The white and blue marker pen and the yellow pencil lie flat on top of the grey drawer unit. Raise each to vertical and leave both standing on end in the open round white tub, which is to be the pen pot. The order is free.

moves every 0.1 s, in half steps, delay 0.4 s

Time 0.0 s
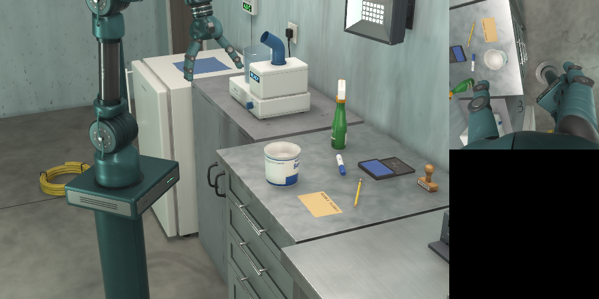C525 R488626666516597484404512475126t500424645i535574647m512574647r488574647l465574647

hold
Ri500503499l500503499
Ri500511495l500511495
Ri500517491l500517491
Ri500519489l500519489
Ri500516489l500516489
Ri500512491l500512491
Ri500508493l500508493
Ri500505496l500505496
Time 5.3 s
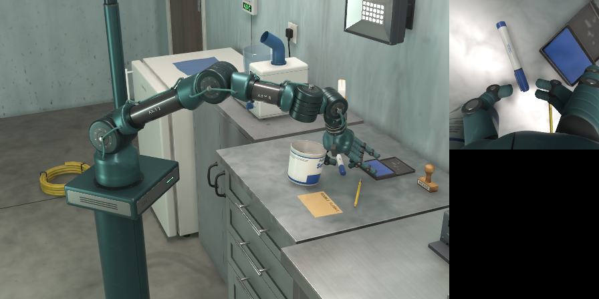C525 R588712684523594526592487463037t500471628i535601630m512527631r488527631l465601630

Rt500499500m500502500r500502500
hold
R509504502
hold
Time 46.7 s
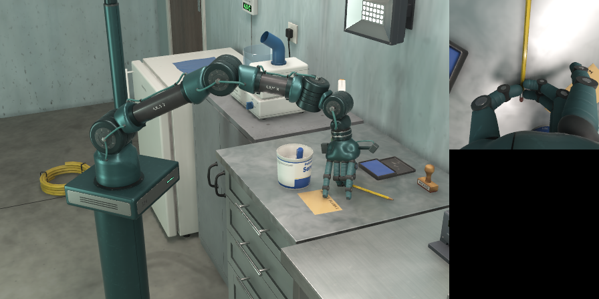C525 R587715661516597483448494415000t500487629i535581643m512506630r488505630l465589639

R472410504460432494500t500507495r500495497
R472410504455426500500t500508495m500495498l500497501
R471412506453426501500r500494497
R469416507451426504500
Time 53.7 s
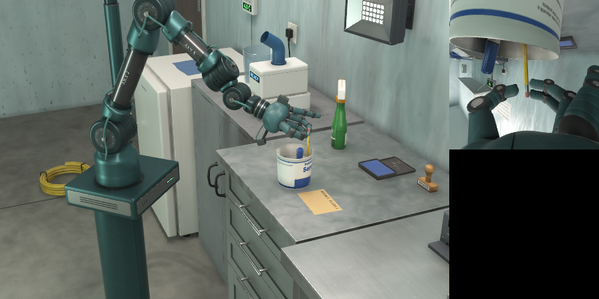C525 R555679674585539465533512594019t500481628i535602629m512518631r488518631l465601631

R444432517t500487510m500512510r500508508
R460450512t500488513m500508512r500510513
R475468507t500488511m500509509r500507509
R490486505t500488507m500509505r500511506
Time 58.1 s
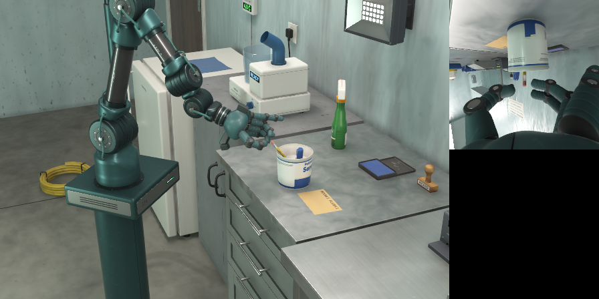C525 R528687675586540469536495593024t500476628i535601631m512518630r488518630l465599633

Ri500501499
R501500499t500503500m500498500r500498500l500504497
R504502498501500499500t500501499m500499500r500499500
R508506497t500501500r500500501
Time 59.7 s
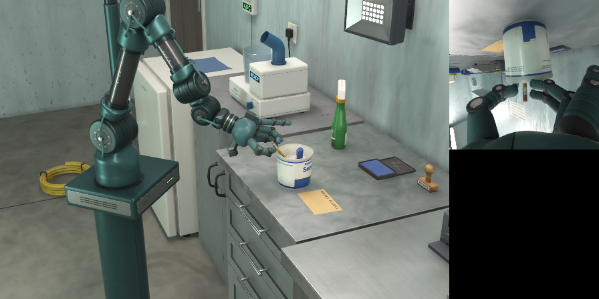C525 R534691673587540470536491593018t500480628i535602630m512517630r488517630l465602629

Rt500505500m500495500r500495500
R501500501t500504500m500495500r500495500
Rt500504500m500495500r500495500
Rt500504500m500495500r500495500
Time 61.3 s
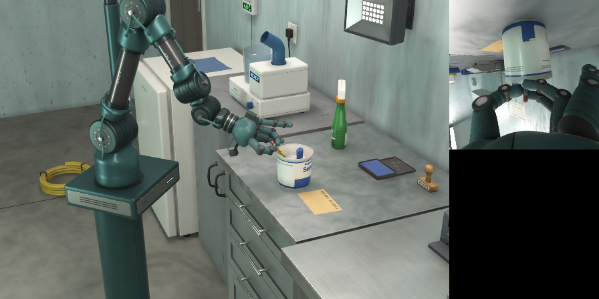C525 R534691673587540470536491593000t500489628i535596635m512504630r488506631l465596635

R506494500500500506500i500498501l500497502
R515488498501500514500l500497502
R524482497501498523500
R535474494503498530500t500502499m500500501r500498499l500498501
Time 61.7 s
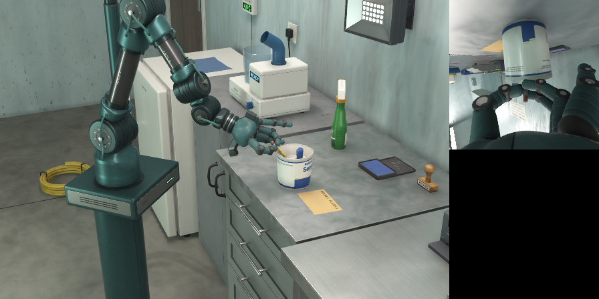C525 R534691673587540470536491593000t500489628i535593637m512504630r488506631l465594636

R541472493505498534500i500498501l500498501
R542472492505500537500i500499501
R542476492508500536500
R545478489511500536500r500498499
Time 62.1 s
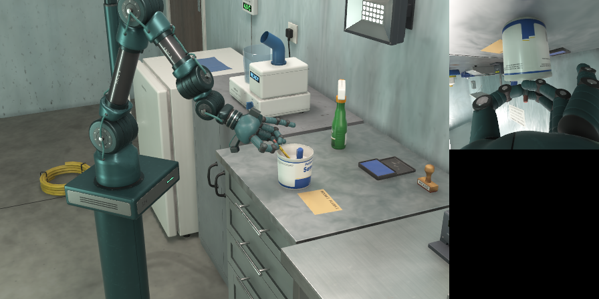C525 R537689673582549471536494593000t500490628i535591638m512504629r488505631l465591638

R543482485512500535500i500499501
R544486483512500535500
R544490481513500533500
R544492481515500532500
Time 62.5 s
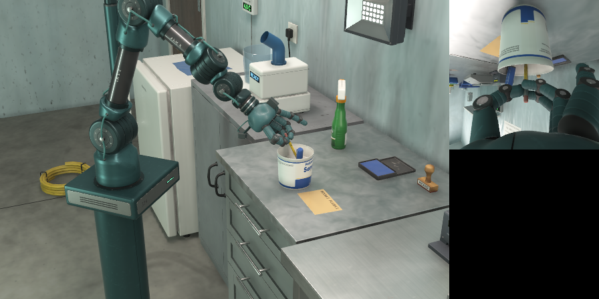C525 R545685671569567474536499593000t500490628i535590639m512504630r488505631l465589639

R539494481514500529500l500499501
R530496484511498523500
R519498488509498516500
R509500492
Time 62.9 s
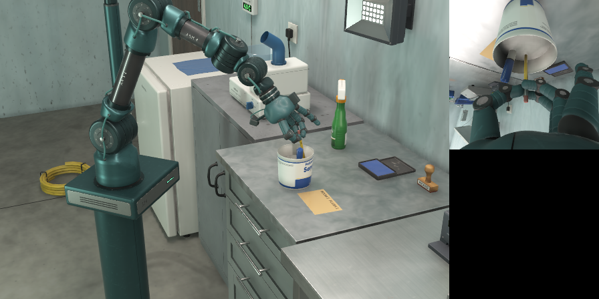C525 R553682668552583480537499593000t500490628i535589639m512504630r488504631l465589639

hold
R500500500
hold
hold
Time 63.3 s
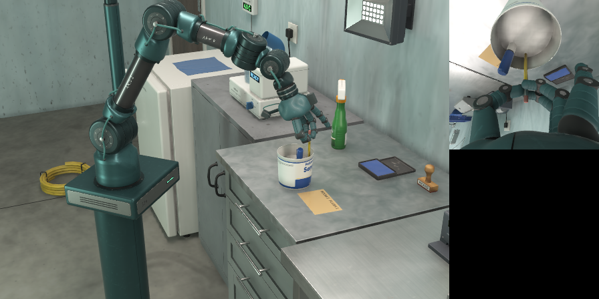C525 R558682666540591487536497593000t500490628i535589639m512504630r488504631l465589640

R501502499500500503500
R503502500502500504500
R504502498503500508500
R505500497505500510500
R508502497506500511500
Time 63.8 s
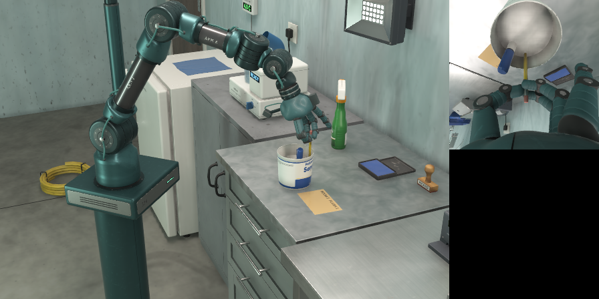C525 R558681665540591488536497593000t500490628i535589639m512504630r488504631l465588640

R510502495506500511500
R508502497506500514500
R507500495505500512500
R505502497505500510500
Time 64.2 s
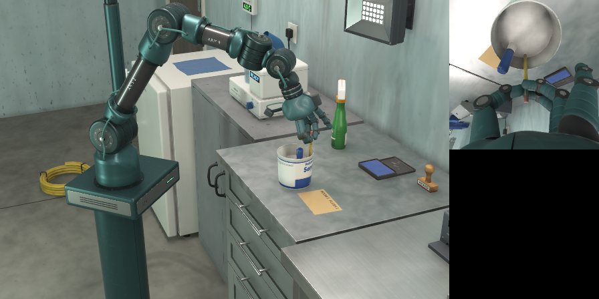C525 R559682665535593490536497593000t500490628i535589639m512504630r488504631l465588640

R504502498503500505500
Rt500499500i500503498m500503501r500502500l500504497
Rt500493501i500509493m500509501r500509500l500510493
Rt500489502i500511492m500513501r500512500l500513490
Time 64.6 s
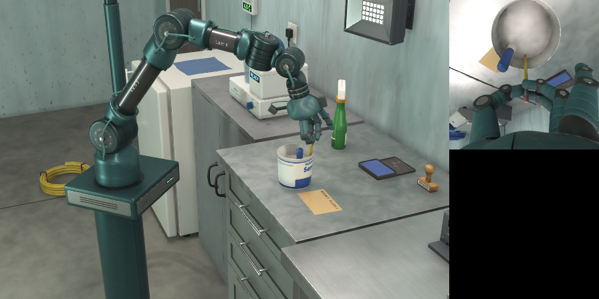C525 R560682664527596493536496593000t500490628i535589639m512504630r488504631l465588640

Rt500490501i500510492m500513501r500512500l500510492
Rm500511501r500509500
Rm500508500r500506499
Ri500503497m500506501
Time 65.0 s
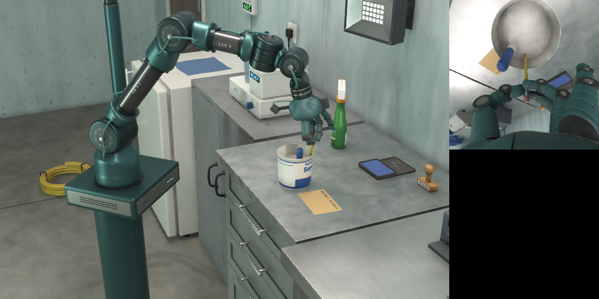C525 R561682664526597495537496593002t500488628i535594636m512508630r488509631l465595636

Rt500499500
Rm500502501
Rr500498499
Rm500500501r500497499
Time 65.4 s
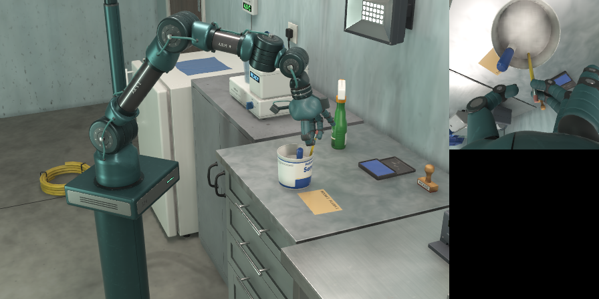C525 R561682664526596495536496593021t500480629i535600631m512520630r488521631l465602629

hold
Rm500499502r500496499
hold
R501496499r500497499
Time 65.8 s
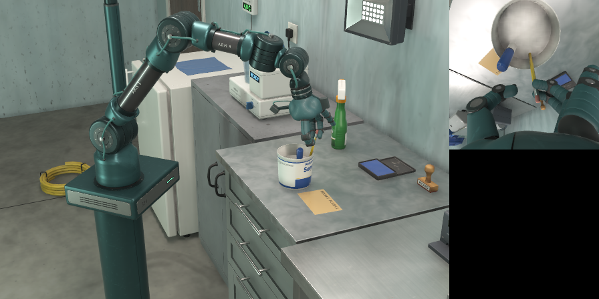C525 R561682664526596495536496593023t500480628i535600631m512521630r488522631l465602629

R501492499498500496500m500500502r500497499
R501482499497500492500
R501472499495500488500t500499499m500503501r500499499
R499464499493500483500t500495499m500508501r500504499
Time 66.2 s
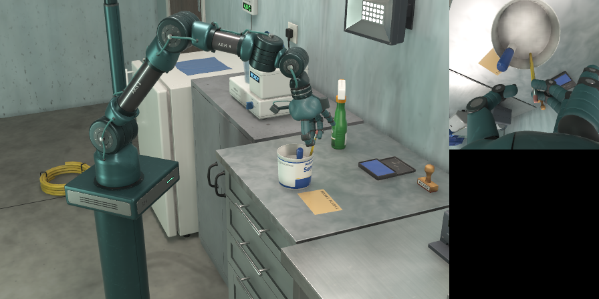C525 R561682664526597495536496593021t500479629i535601631m512519630r488519631l465602629

R490458502492500479500t500492500m500513501r500509499
R469454510492502476500t500489500m500517501r500513499
R449452518490502472500t500488503m500519503r500515501
R429448525488502471500t500487507m500521507r500514504
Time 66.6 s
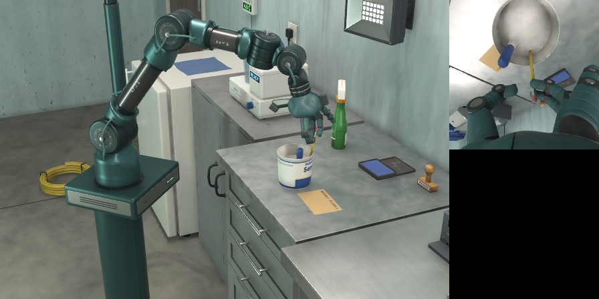C525 R561679664531595493536496593021t500479628i535601631m512518630r488519631l465602629

R417448530488500468500t500486512m500518510r500517511
R415450532488500471500t500488513m500516513r500513514
R420454530490500472500t500488510m500501508r500508510
R440466522492502479500t500489506m500501505r500504505
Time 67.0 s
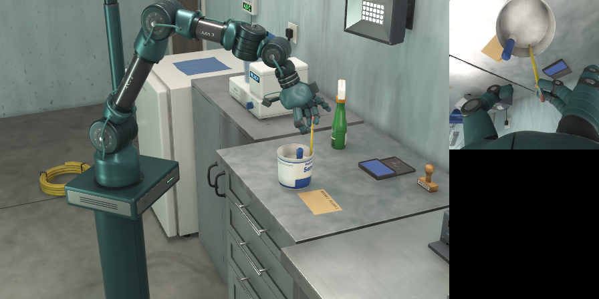C525 R555670666545588487536495593048t500469629i535601631m512536632r488534632l465602629

R458476514495500485500t500489502m500502501r500505501
R481490507t500488501m500507501r500507501
R492496503t500488499m500509500r500509500
R499500501500500500500t500488499m500510500r500510500
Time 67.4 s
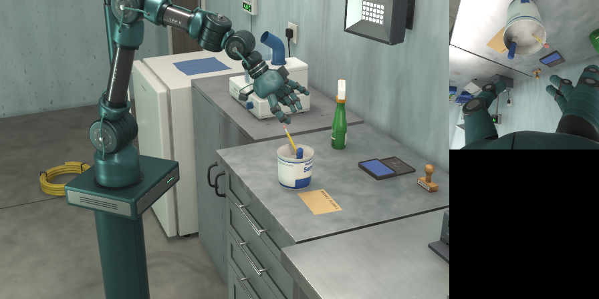C525 R540661672561577480535496593079t500454643i535601631m512552645r488551646l465602629

Rt500487500m500511500r500511500
Rt500489501m500511500r500511500
Rt500488500m500509500r500509500
hold
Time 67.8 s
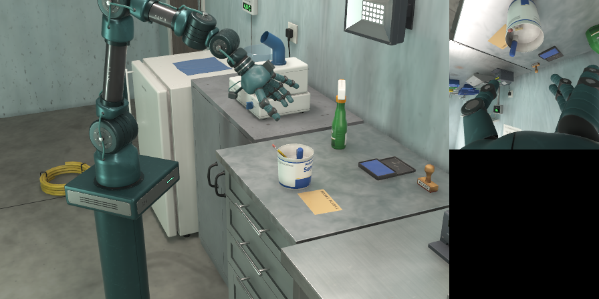C525 R536658673565573479535495593100t500441645i535601631m512559647r488559647l465602629

Rm500502500
hold
hold
hold
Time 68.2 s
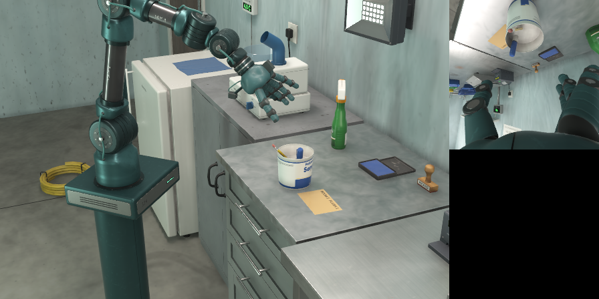C525 R536658673565573479535495593126t500427645i535601631m512573646r488573647l465602629

hold
hold
hold
hold
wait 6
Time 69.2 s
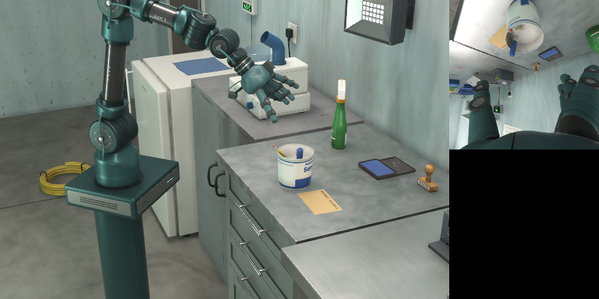C525 R536658673565573479535495593126t500423644i535601631m512574646r488574647l465602629

hold
hold
hold
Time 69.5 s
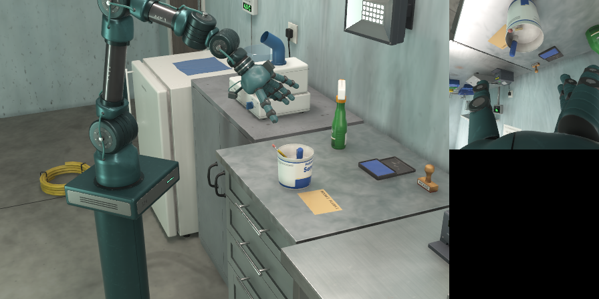C525 R536658673565573479535495593126t500423644i535601630m512574646r488574647l465602629

hold
hold
hold
hold
hold
hold
hold
hold
hold
hold
Ri500502498
done
